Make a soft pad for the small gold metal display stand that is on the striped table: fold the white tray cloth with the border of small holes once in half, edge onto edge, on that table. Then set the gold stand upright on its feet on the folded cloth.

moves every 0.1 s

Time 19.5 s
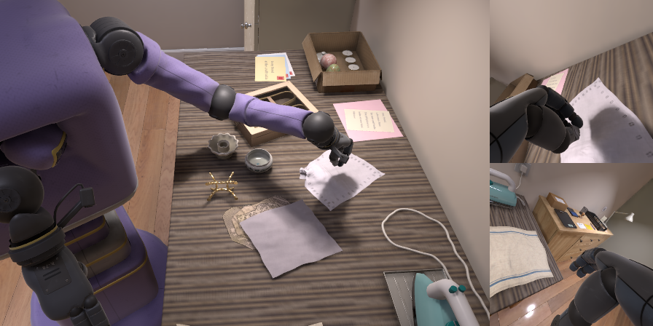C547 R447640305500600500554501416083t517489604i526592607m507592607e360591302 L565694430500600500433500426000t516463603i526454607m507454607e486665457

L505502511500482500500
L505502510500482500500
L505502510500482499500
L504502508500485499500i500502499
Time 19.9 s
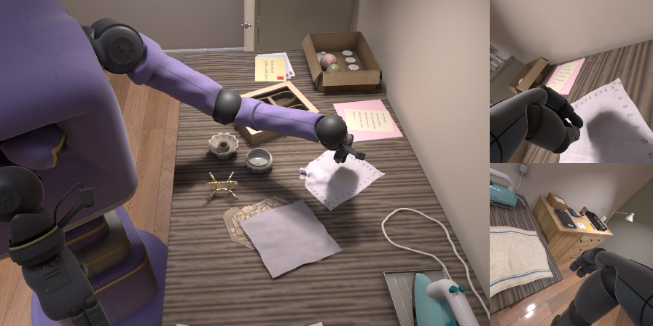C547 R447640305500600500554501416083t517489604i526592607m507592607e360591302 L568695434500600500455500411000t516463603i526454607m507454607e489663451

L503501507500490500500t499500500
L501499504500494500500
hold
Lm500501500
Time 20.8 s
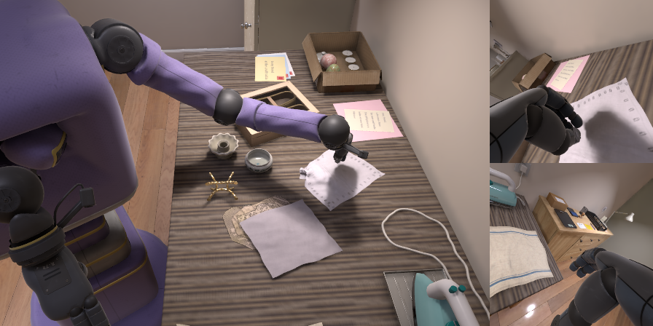C547 R447640305500600501554501416083t517489604i526592607m507592607e360591302 L568696435500600500456500410003t515469604i526450607m507450607e490662450

L490497498500514500500t500517501i500486500m500485500
L488497498500516500500
L487497498500517500500
L487497498500518500500t501501500
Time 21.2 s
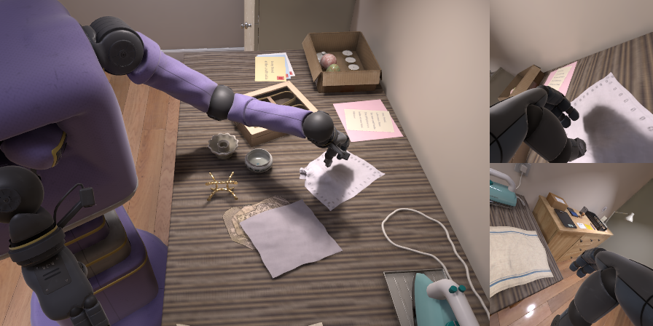C547 R447640305500600501554501416083t517489604i526592607m507592607e360591302 L564695434500600500438500422028t515482605i526438607m507438607e485665458

L488497498500518500500
L488496498499517500500
L487496498499517500500i500500499m500500499e491499520
L487497498500517500500
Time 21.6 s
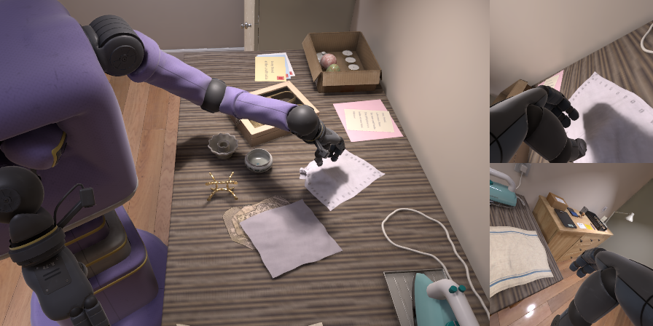C547 R447640305500600501554501416083t517489604i526592607m507592607e360591302 L558695433500600500417500444028t516482605i526438607m507438607e480666467

L488497498500517500500t501500501
L488497498500518500500
L488497498500518500500
L487497498500517500500
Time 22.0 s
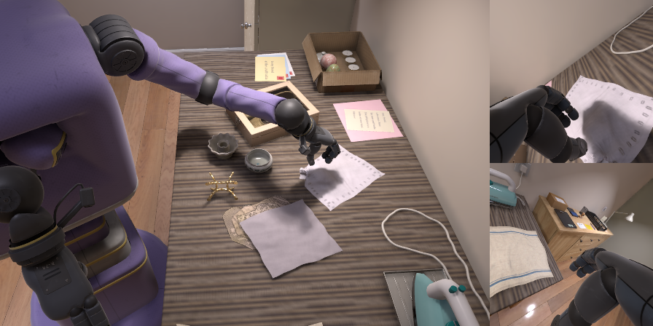C547 R447640305500600501554501416083t517489604i526592607m507592607e360591302 L553694432500600500405501468028t517482606i526438606m507438606e475666475

L487497498500517500500
L488497498499517500500
L488497498499518500500
L488497498500517500500
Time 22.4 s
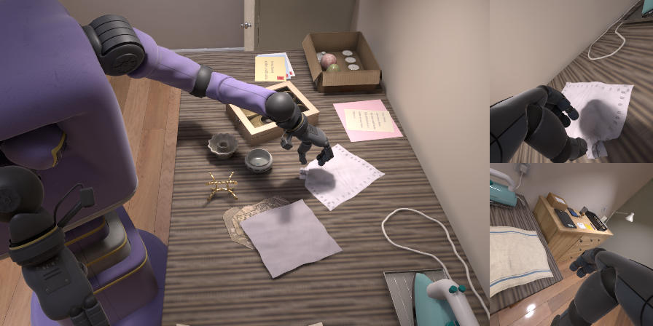C547 R447640305500600501554501416083t517489604i526592607m507592607e360591302 L548693431501600500400501494028t517482606i526438606m507438606e470664481

L488496498500516500500
L491497499500513500500
L493498500500509500500
L496498500500505500500
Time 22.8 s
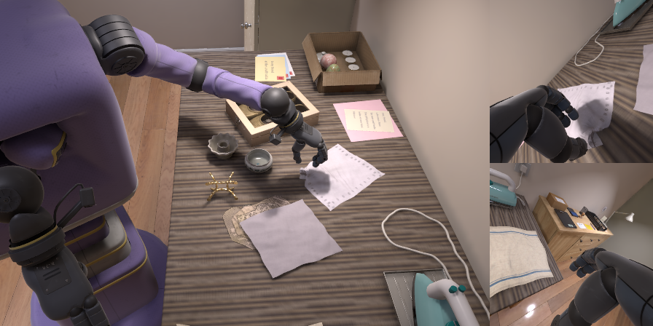C547 R447640305500600501554501416083t517489604i526592607m507592607e360591302 L545693430501600500401501512028t517482606i526438606m507438606e467663486

hold
L499498500
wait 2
L501501499500499501500
L504506499500497501500
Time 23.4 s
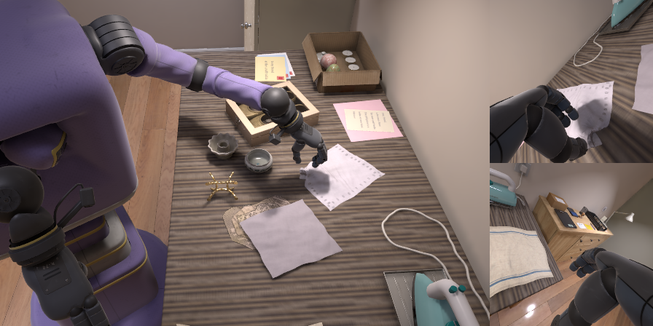C547 R447640305500600500554501416083t517489604i526592607m507592607e360591302 L545693430500600500401500512028t517482606i526438606m507438606e468663485

L507510499500495502500
L509513498500494502500
L507513498500495501500
L503512499e504501495
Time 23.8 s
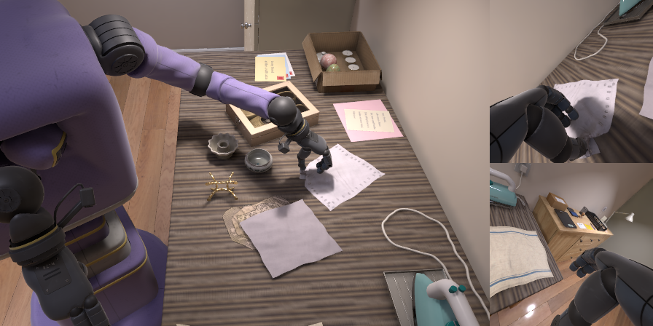C547 R447640305500600501554501416083t517489604i526592607m507592607e360591302 L549699429497600500400497504028t517482606i526438606m507438606e470664482

L500511500500499500500
L499510501
L499506500
hold
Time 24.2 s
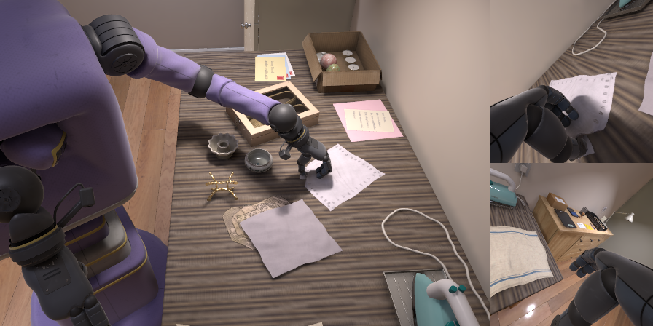C547 R447640305500600500554501416083t517489604i526592607m507592607e360591302 L549704429497600500400497503028t517482606i526438606m507438606e470665481

hold
L498498501
L498499501
L499501500
L499502500
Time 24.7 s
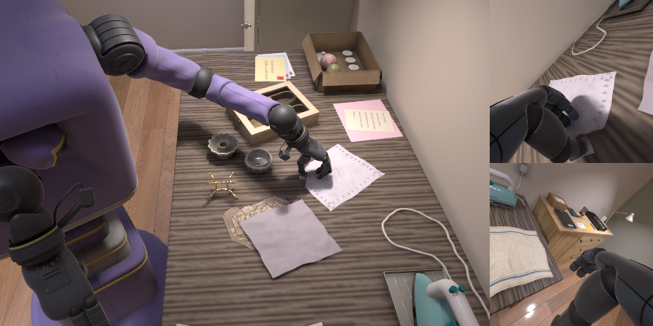C547 R447640305500600501554501416083t517489604i526592607m507592607e360591302 L549705429497600500400497503028t517482606i526438606m507438606e470665481

L499502500
L498502501
L498502501
L499501501
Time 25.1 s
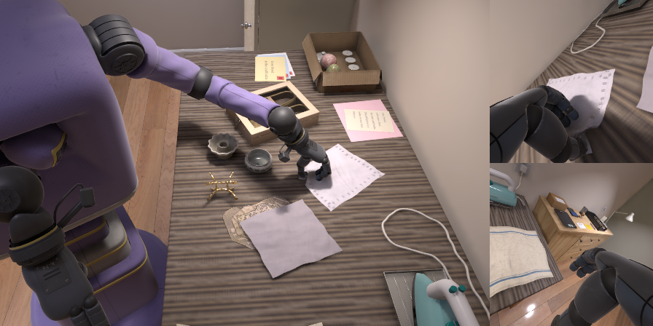C547 R447640305500600501554501416083t517489604i526592607m507592607e360591302 L549706429497600500400497503028t517482606i526438606m507438606e469665481

L499501500
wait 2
L498500501t500502500i500496501m500496501
L496500501
L495500501t500505500i500492501m500492501
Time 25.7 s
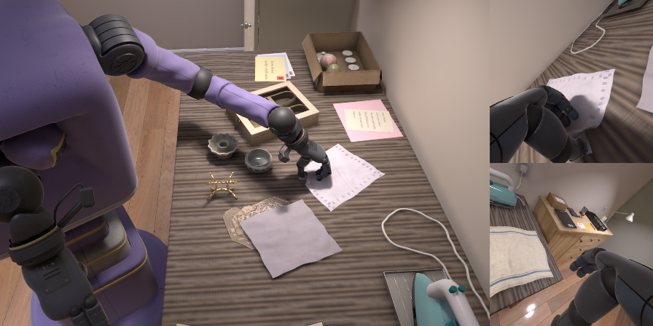C547 R447640305500600501554501416083t517489604i526592607m507592607e360591302 L549706429498600500400498504030t517483606i526437606m507437606e469666481

L496501501i500492501m500492501
L496501500t500506500i500490501m500490501
L496501500i500491500m500491500
L495501501t500505500i500490500m500490500
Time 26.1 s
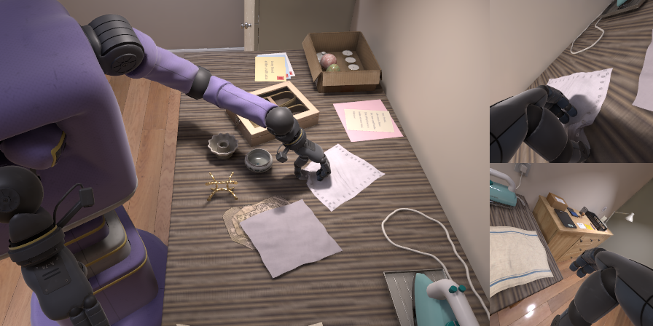C547 R447640305500600501554501416083t517489604i526592607m507592607e360591302 L548706429498600500400498504044t517488606i526429607m507429607e468666481

L495501501t500504500
L496500501t500505500i500491500m500491500
L496500501t500504500
L496500501t500506500i500493499m500493499
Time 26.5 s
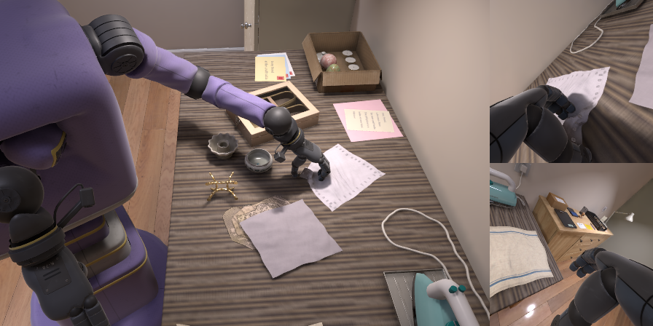C547 R447640305500600501554501416083t517489604i526592607m507592607e360591302 L546706429498600500400498504058t517493606i526420607m507420607e467666482

L495500501
Lt500503500
L497500500i500500501m500500501
L498500500i500502501m500502501
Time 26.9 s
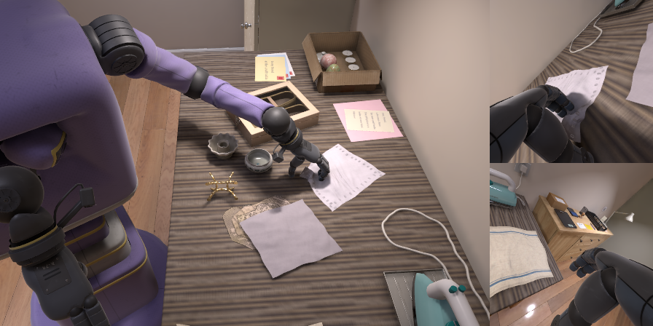C547 R447640305500600501554501416083t517489604i526592607m507592607e360591302 L545706429498600500400498503066t517498606i526416606m507416606e467666482

Li500503501m500503501
Li500504500m500504500
Li500505500m500505500
Li500505500m500505500
Li500505500m500505500
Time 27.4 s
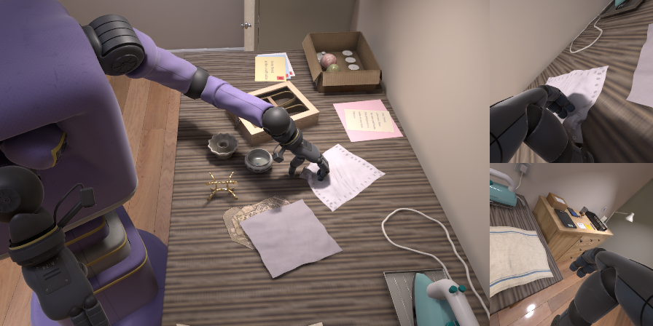C547 R447640305500600500554501416083t517489604i526592607m507592607e360591302 L546706429498600500400498503063t517498606i526419606m507419606e467666482

Li500505501m500505501
hold
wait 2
L498496500i500502500m500502500
L498494500500499501500t500496500i500506500m500506500
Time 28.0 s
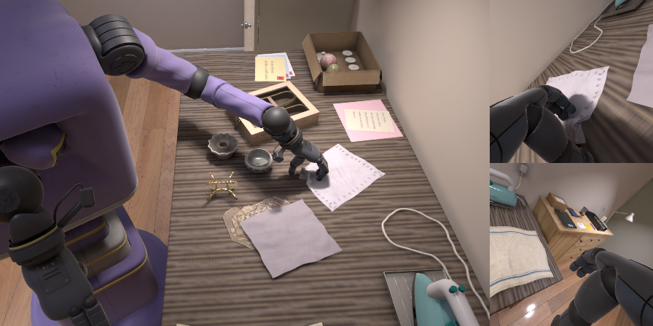C547 R447640305500600501554501416083t517489604i526592607m507592607e360591302 L545706429498600500400498503059t517498606i526423607m507423607e467666482

L500493500500493500500
L502494500500486500500t500491500i500505500m500505500
L502495499500483500500t500490500i500505500m500505500
L502496499501484500500t500490500i500505500m500505500
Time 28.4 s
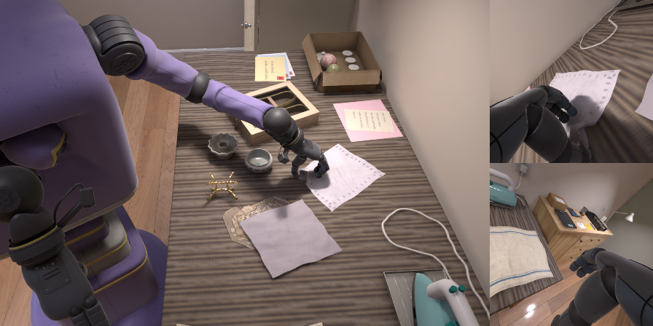C547 R447640305500600501554501416083t517489604i526592607m507592607e360591302 L546704429497600499401497486045t517490606i526430607m507430607e468668478

L501497500501491500500t500496500i500505500m500505500
L499500500500497500500t500497500i500506500m500506500
L499502501t500497500i500506500m500506500
L499503500t500496500
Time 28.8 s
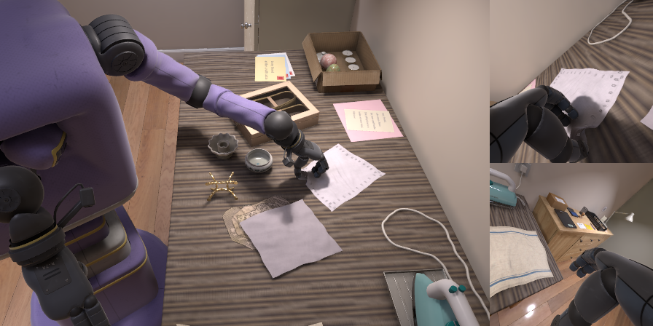C547 R447640305500600500554501416083t517489604i526592607m507592607e360591302 L547704429497600500403497477032t517485606i526436607m507436607e469670476

Lt500500499i500501499m500501499
Lt500494499i500505499m500503499
Lt500498500i500501500m500501500
hold
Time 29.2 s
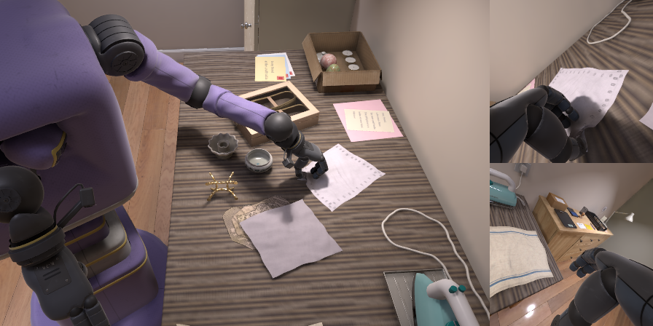C547 R447640305500600500554501416083t517489604i526592607m507592607e360591302 L547705429497600500403497478026t517481605i526439606m507439606e468670475

hold
L499500501i500499500m500499500
L499502501
L498504500
